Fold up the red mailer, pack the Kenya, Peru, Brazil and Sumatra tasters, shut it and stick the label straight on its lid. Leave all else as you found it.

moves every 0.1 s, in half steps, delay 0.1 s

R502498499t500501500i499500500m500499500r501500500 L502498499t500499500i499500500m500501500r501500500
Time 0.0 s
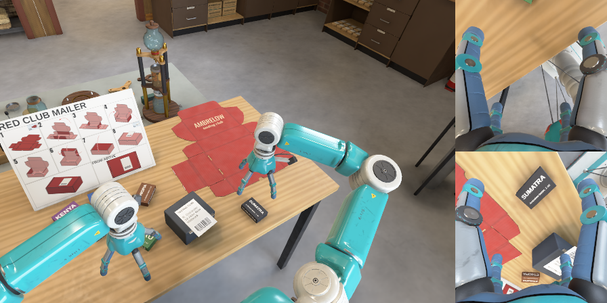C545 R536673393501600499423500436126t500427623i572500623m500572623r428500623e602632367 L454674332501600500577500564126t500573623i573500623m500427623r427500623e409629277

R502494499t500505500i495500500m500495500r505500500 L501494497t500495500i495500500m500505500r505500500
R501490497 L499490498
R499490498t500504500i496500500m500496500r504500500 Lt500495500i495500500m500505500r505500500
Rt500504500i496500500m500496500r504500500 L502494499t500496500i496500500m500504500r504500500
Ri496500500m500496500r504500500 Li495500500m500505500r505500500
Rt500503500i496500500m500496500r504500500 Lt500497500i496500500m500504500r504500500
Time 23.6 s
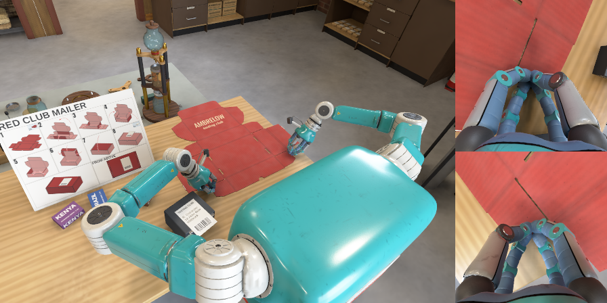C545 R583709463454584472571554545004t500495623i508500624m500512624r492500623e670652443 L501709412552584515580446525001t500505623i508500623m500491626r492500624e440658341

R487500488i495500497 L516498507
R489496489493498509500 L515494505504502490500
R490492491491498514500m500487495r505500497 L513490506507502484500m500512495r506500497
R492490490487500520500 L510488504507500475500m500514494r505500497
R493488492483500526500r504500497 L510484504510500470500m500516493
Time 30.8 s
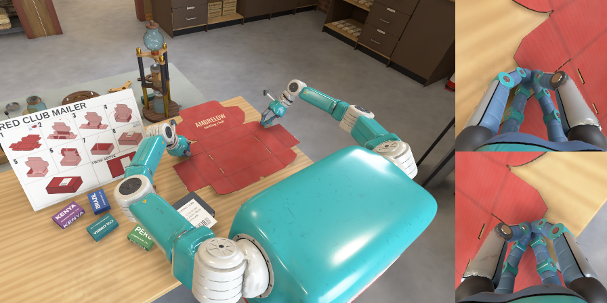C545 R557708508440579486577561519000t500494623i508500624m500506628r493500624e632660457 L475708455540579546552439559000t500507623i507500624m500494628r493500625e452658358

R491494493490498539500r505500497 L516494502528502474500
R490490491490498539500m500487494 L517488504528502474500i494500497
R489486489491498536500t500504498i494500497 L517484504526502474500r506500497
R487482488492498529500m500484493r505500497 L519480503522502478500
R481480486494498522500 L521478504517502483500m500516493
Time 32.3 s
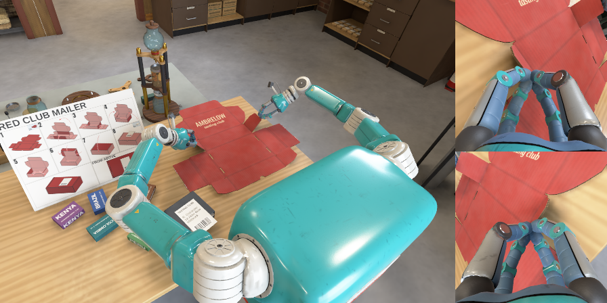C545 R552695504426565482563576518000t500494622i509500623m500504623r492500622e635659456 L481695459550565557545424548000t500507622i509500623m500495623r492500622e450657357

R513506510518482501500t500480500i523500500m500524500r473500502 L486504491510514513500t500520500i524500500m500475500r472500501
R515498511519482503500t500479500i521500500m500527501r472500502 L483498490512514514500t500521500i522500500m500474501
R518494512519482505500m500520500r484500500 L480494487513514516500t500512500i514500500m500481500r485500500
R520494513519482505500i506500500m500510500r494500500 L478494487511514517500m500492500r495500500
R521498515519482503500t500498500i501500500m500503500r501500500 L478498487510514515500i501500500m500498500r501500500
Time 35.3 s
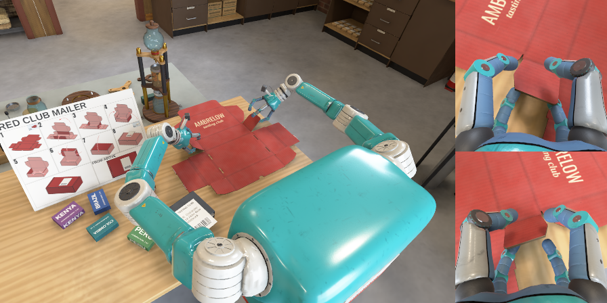C545 R543695505429567480527552581046t500470623i530500623m500530623r470500623e626658458 L480698465543567560585447498047t500530623i530500623m500470623r470500623e455657361

R448494467499500498500 L548470528
R453510469500500496500 L551484529498500501500
R458520471502500495500 L551494531
R465528477502500495500 L548508528497498503500
R471534481500500496500 L545520525495498504500
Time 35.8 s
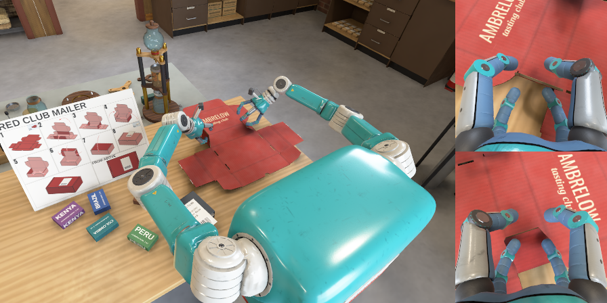C545 R530697497432570481529550581046t500471623i530500623m500530623r470500623e620660457 L493694473543568559586448498047t500530623i530500623m500470623r470500623e465653371

R481538486500500496500 L536528520495500504500
R490538491502500495500 L528532517497500503500
R495522493 L520536512497500503500
R499500498 L514536507497500503500
R502468499 L508520503
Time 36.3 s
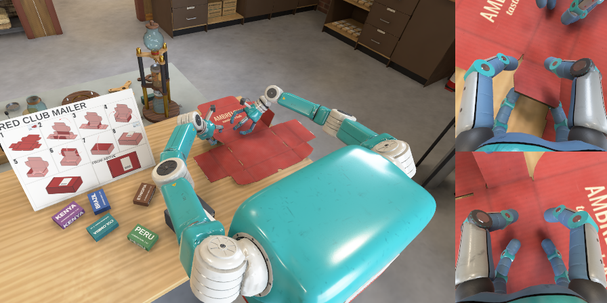C545 R526706494434573482531548582046t500471623i530500623m500530623r470500623e616662456 L501704478541572556587451500047t500530623i530500623m500470623r470500623e479654377

R502440499 L502500499498500501500
R501428497 L499468498
R505430496 L501442497
R533434480498496501500 L499430498
R562442460499492503500 L501430491t500498500i498500500m500502500r502500500
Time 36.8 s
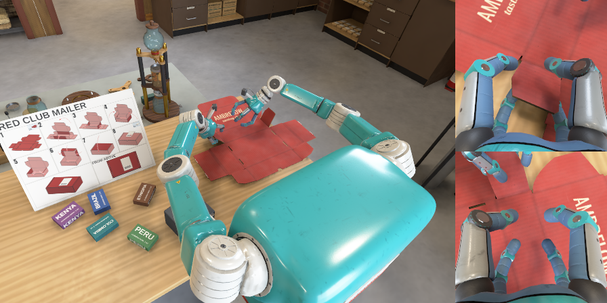C545 R527690493434573481531548582046t500471623i530500623m500530623r470500623e622655459 L502698479540573555587451501047t500530623i530500623m500470623r470500623e476650377

R585462455500490504500 L508432460499510503500t500496499i493500498m500506499r507500498
R593484458499488503500 L510444427496520506500t500490497i485500495m500514496r515500495
R597500461497488503500 L501466405496522506500t500486495i478500491m500521492r521500491
R598508465497488503500 L497486396495524504500t500502501i503500501m500497501r497500501
R601510466499488503500 L492502393493524505500r490500504
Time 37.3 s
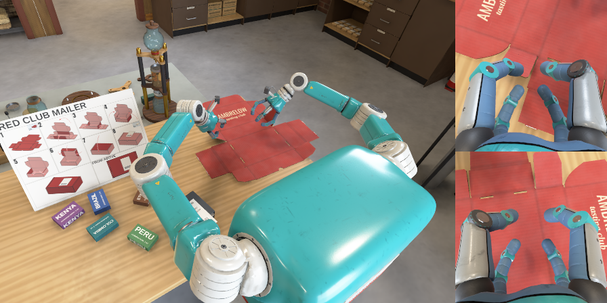C545 R552685483434571474521550584046t500471623i530500623m500530623r470500623e648655454 L503684462544576548589455490021t500519620i514500618m500484619r485500618e456646366

R601510466499488503500 L488510395494524507500i514500505
R599512467499488503500 L488516395494524507500m500494502
R596516466499488503500 L488514395493524505500
R588530462499488503500 L489514397495524504500
R576550459499488503500 L490516399496524506500
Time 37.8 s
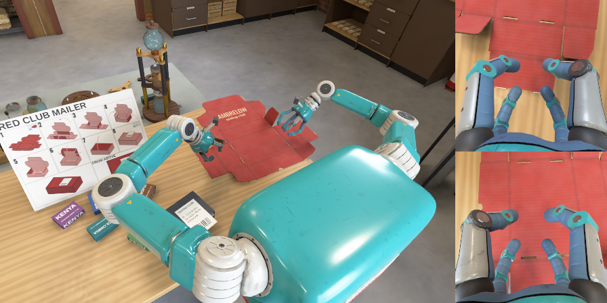C545 R579690474435569467511551585046t500471623i530500623m500530623r470500623e670653443 L500688433548581534587459472042t500528623i527500623m500473623r473500623e441648349

R552570458497488503500 L497532406494524507500
R529578460496488501500 L505552416494524507500
R512552476 L517570435494524507500
L523578454496522506500
Rr500500501 L517548478497514503500
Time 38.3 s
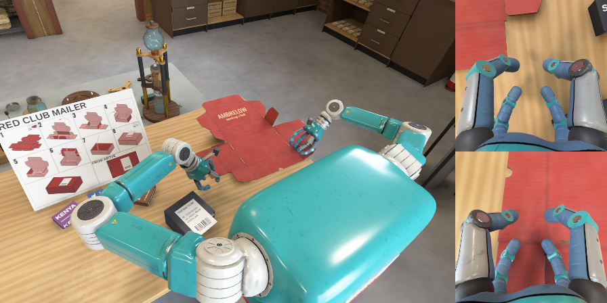C545 R589705465437567460502553585046t500471623i530500623m500530623r471500623e675658437 L501702411549585519581463455042t500528623i527500623m500473623r473500623e437654339

L506514493
hold
hold
R488494492502502499500 L535496529505490485500t500502500i502500500m500498500r498500500
R475492486502504499500 L569494559512480471500
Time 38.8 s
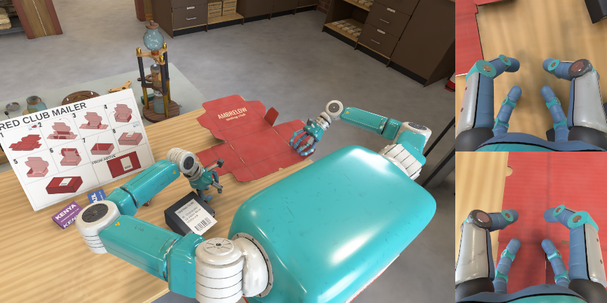C545 R588705465437567460503553585046t500471623i530500623m500530623r470500624e675658437 L503706410550585517580463453042t500528623i527500623m500473623r472500623e439657341

R473496485502506499500 L581494567513476469500
R474502484501506497500 L575496563512478471500
R483512490503506497500 L553502541509488484500
R491520495501506497500 L529506519504496494500
R499518496r499500500 L522504511
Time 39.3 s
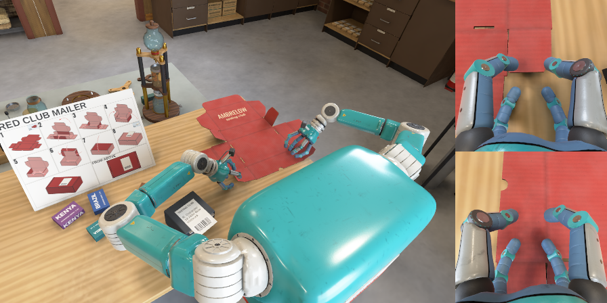C545 R582706462437569465508551586045t500471623i530500623m500529622r472500623e674659438 L522706426563570534577449461046t500530623i529500623m500471623r471500623e448666348

Rm500502501r497500501 L522502511
R499514498500500500500r495500501 L522500513
Rm500504502r494500502 L522498511m500499500r499500500
Rm500506503r492500503 L518492508
L512482508
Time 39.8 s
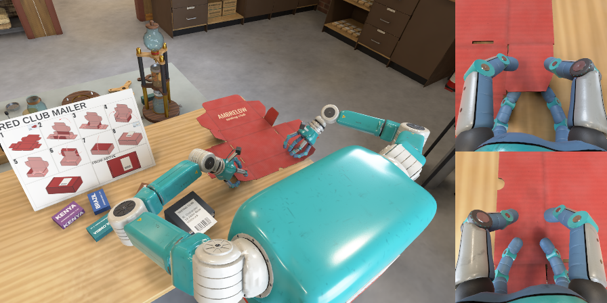C545 R582707462437570466510550586042t500471623i530500623m500526621r475500621e674659438 L527707428564569534577449461046t500530623i529500623m500471623r471500623e451667352

Rm500507503r490500503 L510470509
R500512496m500508503 L514462509
Rm500509503r489500503 L522458513
Rm500510503r488500503 L530458516
Rr487500503 L539462521502500499500m500501500r501500500
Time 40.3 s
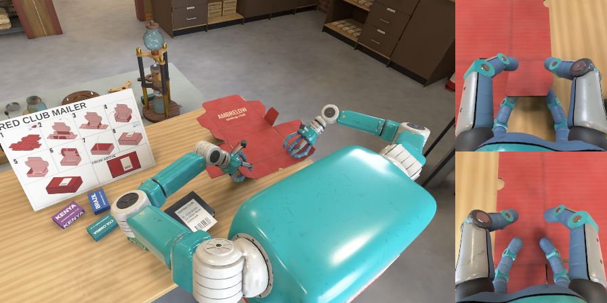C545 R582707462437570466510550586042t500471623i530500623m500526622r475500622e674658437 L532698431564569534577449461047t500530623i529500623m500470623r470500623e453662357

Rm500511504r486500504 L546470525
Rm500512504r485500504 L550484527501500497500
Rm500513504r484500504 L552496529
Rm500514503r483500504 L550510527499500503500m500502500
L544520523498500505500
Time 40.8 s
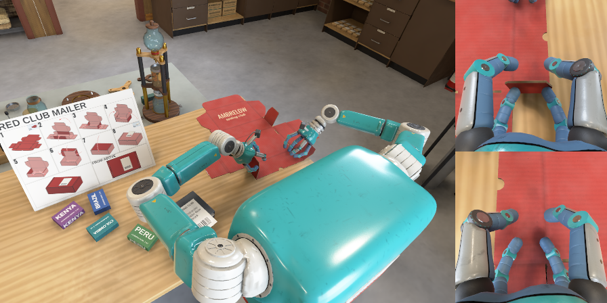C545 R582707462437570466510550586042t500471623i530500623m500526623r474500622e674658437 L545694438564568534576448461047t500530623i529500623m500470623r471500623e464660367

Rm500515502r482500503 L538530519498500505500
Rm500516502r481500503 L530536516498500505500
Rr480500503 L522538511498500505500
Rm500517502r480500503 L514538507498500505500
Rr479500503 L506524504
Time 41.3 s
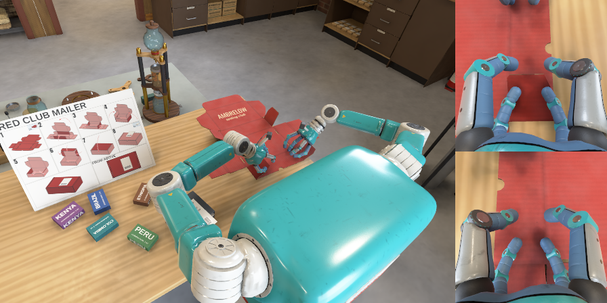C545 R582707462437570466509550586043t500471623i530500623m500527623r474500622e674658438 L553703442561572532579451462045t500530623i529500623m500471623r471500623e473663371

R503508497m500517502r479500503 L503510501m500499500r499500500
R513480501r478500503 L501516502
R530448510498500501500m500515502 L500524500
R549442521497500503500m500503501r490500501 L502522499m500495502r495500502
R565456528m500491499r510500499
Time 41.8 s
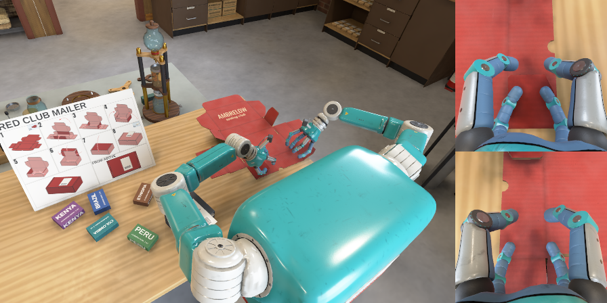C545 R586699463437569466509551586059t500471623i530500623m500543625r454500626e677652436 L553705443560573533579452462042t500530623i529500623m500475621r475500621e474663371

R574476535m500488498r516500498 Lm500493503r493500503
R580490539m500489498r515500497 Lm500492503r492500504
R582500538499500503500r509500498 Lm500491503r491500504
R577512536 Lm500490503r490500504
R553542524498500501500 Lm500489504r489500504
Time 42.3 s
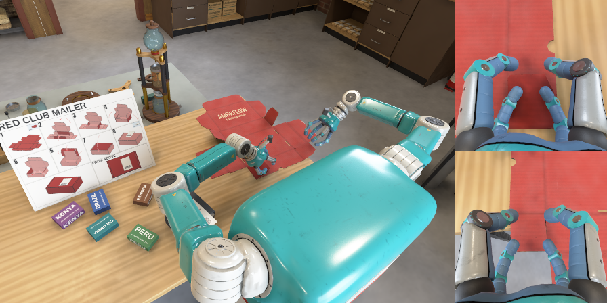C545 R607696473435567465508552585047t500471623i530500623m500531623r469500623e682648432 L553705443560573533579452462042t500530623i529500623m500475621r475500621e474663372

R526564511 Lm500488504r488500504
R500548500 Lm500487504r487500505
R482516492 Lm500486504r486500505
R476502488500500500500 Lm500485504r485500505
R476500488 L502522499m500484504r484500505
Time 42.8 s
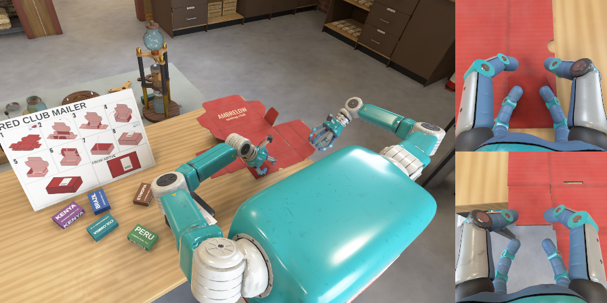C545 R609705474435567465508553585046t500471623i530500623m500530623r470500623e681654432 L553705443560573532579452462042t500530623i529500623m500475622r475500622e474663372

R474498489 Lm500483504r483500505
R473492487 Lm500482504r482500505
R478478489 Lm500481505r481500505
R482464492 Lm500480505r480500505
R477458490 Lr479500505
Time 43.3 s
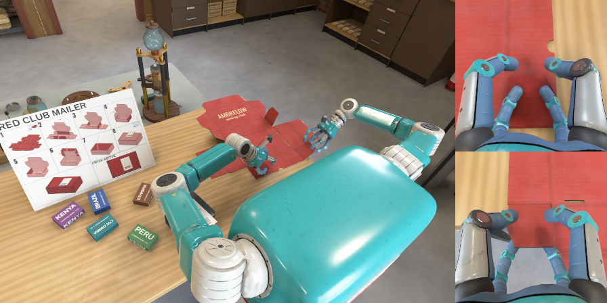C545 R603702470435567465508553585046t500471623i530500623m500530623r470500623e681652433 L553705443560573532579452462042t500530623i529500623m500475622r475500622e474663372

R471458486 Lm500478504r478500504
R460464481500500500500 Lm500477504r477500504
R452472478 Lm500476504r476500504
R449484475502500499500r501500500 Lm500475504r475500504
R448498473 Lr474500504
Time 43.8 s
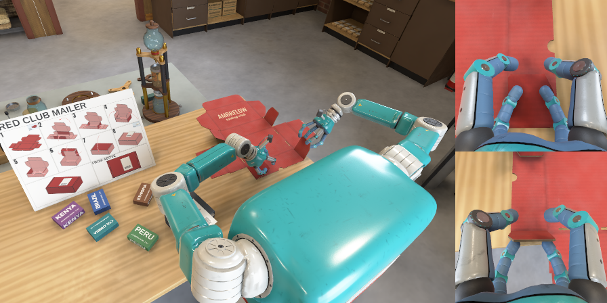C545 R592693465435568465509552585046t500471623i530500623m500530623r469500623e680649435 L553705443560573533579452462042t500530623i529500623m500475622r475500622e474663372

R451512474501500497500r502500500 Lm500473503r473500504
R455522479500500496500 Lr472500504
R464530484502500495500 Lm500472503r471500503
R473536487502500495500 Lm500471503r470500503
R481540490502500495500 Lm500471503r470500503
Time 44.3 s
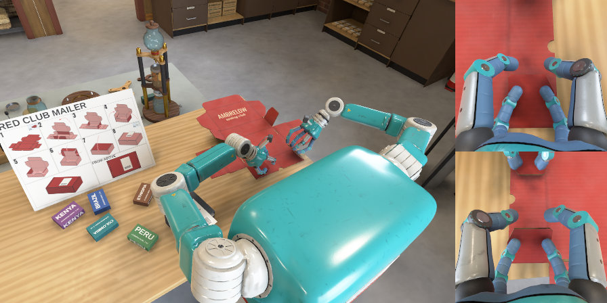C545 R581699458438571466510550586046t500471623i530500623m500530623r471500623e675655438 L553705443560573533579452462043t500530623i529500623m500474622r474500622e474663372

R487540494503500497500 Lm500470502r469500503
R495524498 Lm500470502r469500503
R500508500 Lm500469502r468500502
R500506500r498500500 Lr468500502
R501504502 L501520497m500470502r468500502
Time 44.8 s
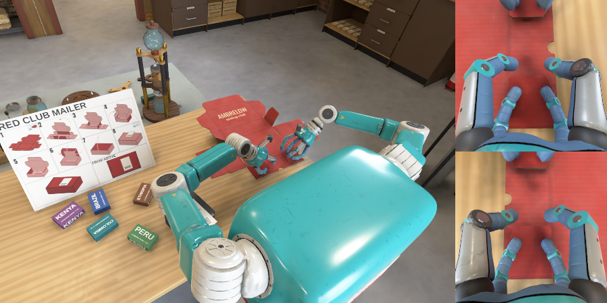C545 R578705457440573468511548587045t500471623i530500623m500529623r473500623e673658438 L554705443560573533579452462045t500530623i529500623m500472623r472500623e474663372

R501478502r497500501 L499492498m500470502r467500502
R501448502m500502501r496500501 L497460499m500471502
R500428500r498500501e506458509 L497436499m500480500r477500500
R504428499502500495500i499500500m500499500r499500500e504448511 L497420497499498503500t500498500i498500500m500488496r487500496
R517446506512500476500t500504499i493500498m500493498r507500498e496442517 L483440490487500522500m500501498r501500498
